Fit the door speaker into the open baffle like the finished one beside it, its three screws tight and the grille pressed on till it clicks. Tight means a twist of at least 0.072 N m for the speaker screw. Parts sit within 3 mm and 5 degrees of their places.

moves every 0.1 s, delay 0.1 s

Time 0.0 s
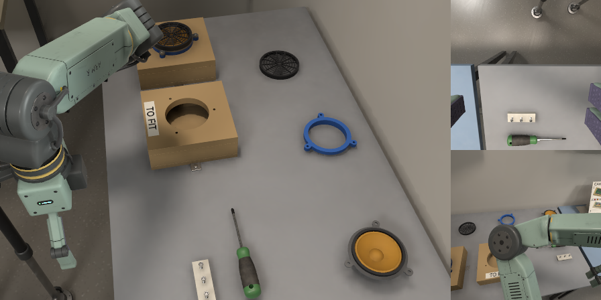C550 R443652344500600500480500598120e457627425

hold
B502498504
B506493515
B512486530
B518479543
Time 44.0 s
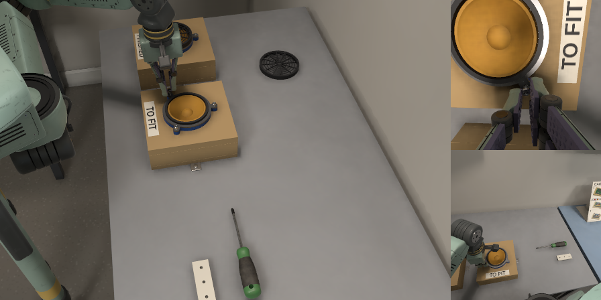C550 R467691460503600503402504480008e379648483

hold
hold
R500500500500500500509
hold
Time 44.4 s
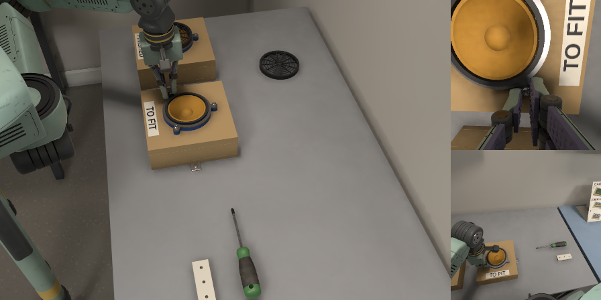C550 R467692460504600502402504480008e379648483

hold
hold
hold
hold
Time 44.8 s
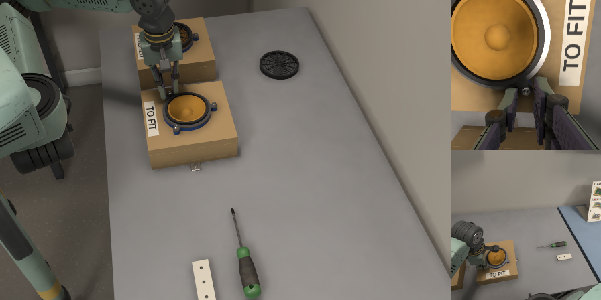C550 R467692460504600503402504480017e379648483

R500496500
R500492499500500500535
R503487493
R507485485501500500500
R513489472502500501500
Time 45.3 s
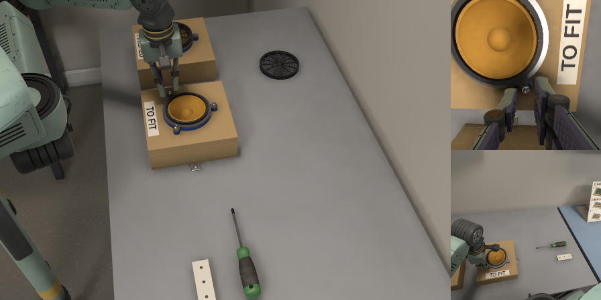C550 R468687457504600503402504480029e382644483

R517495461503500501500
R520499454503500501500
R520500452503500501500e551478501
R521500451503500501500e560487502
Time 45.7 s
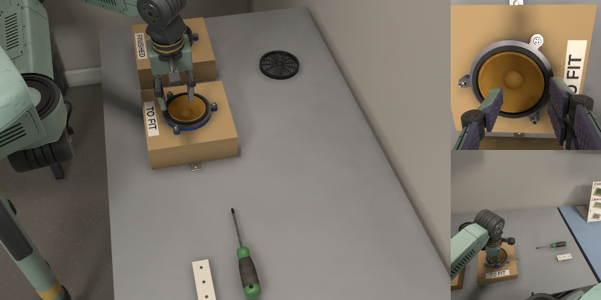C550 R476685438502600508402503480052e400633483

R521501451503501501500e568496501
R521502452502501501500e571501497
R521503452502500501500e571500491
R520506452503500501500e572503484
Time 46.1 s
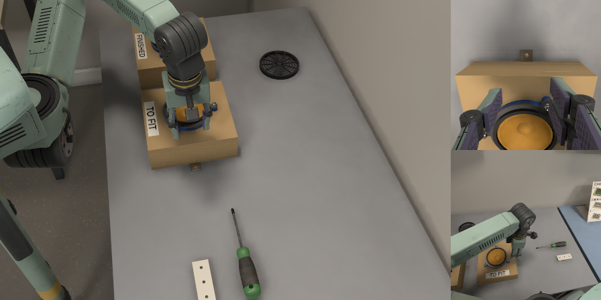C550 R484686419500599512402503481052e431631481

R521509452503500501500e569502477
R521511453502500501500e565506472
R520511452503500501500e561503466
R520511453503500501500e552497461
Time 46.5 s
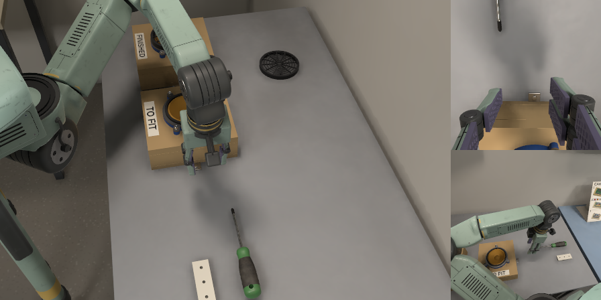C550 R493690395497598519402501481052e460632467

R520510453502500500500e549504459
R521510453502501500500e548513458
R521511453503501501500e542510454
R521511453503500501500e536505450
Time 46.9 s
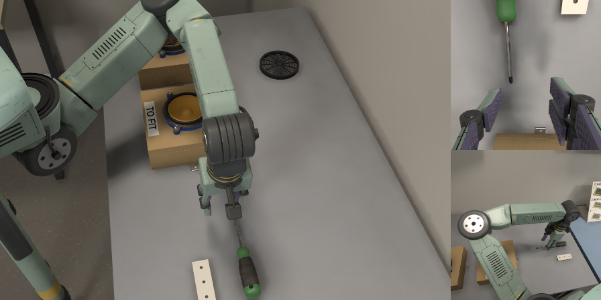C550 R502695374496597523402500481052e481635447

R520511453503500500500
R518512458502500500500
R516512465501500500500
R512510477501500500500
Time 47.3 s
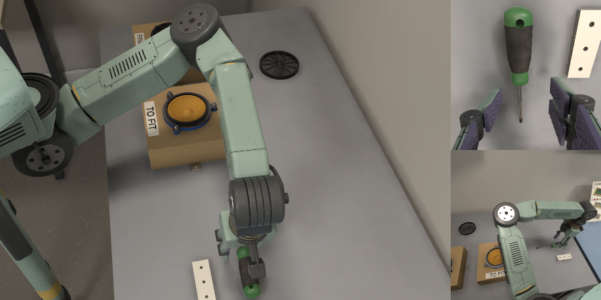C550 R509699357495596528402500481052e492637426

R506508489
hold
R501501500
hold
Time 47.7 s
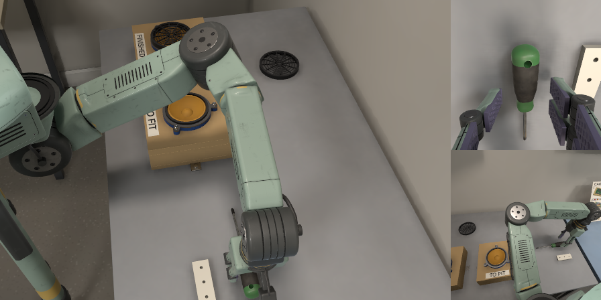C550 R511702352494596528402500481052e493639423

hold
R500506501
R500511501499501500500
R501516501
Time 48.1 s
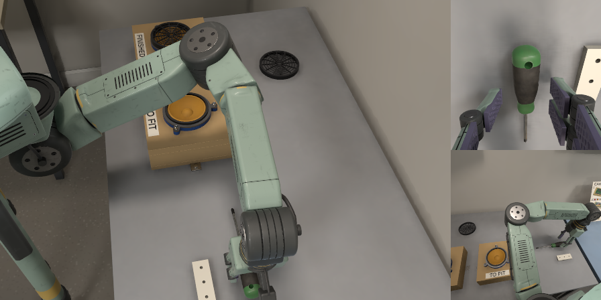C550 R511705352495596527402500482052e494640423

R501517500
R500515500
R499510500
R500505500
